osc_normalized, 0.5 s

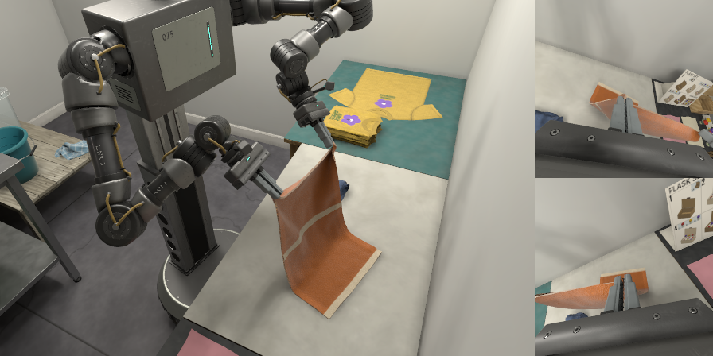R 520 -130 1155, 77 15 -63, 7 -99 -15, 5. L 520 118 1156, 76 -20 -62, 2 -94 33, 2. Base. Camera 913 -632 1772, -48 57 -67, 79 62 -3

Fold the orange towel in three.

[-0.504, -0.001, -0.468, -0.025, 0.379, 0.025, 0.94, -0.500, 0.006, -0.470, 0.053, 0.386, -0.026, 1.00, 0.000, 0.000, 0.000]
